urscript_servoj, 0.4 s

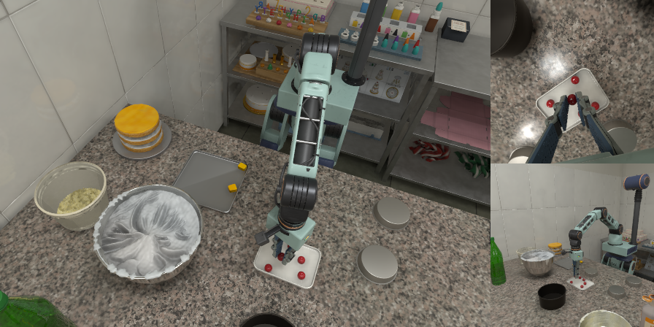R joints -7 56 4 59 -4 66 31, 670 102 942, -1 0 -100, -34 -94 1, 19. Torso joints 383. Base. Camera 1096 137 1784, -61 -22 -76, -37 93 3
servoj([-0.1229, 0.9692, 0.0752, 1.0235, -0.0705, 1.1569, 0.5432])
rq_move(221)
set_torso([0.383])
set_base([0.000, 0.000, 0.0000])

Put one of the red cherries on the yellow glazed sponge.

servoj([-0.0481, 0.8672, 0.0723, 1.1945, -0.0663, 1.0874, 0.4828])
rq_move(222)
set_base([0.000, 0.000, 0.0002])
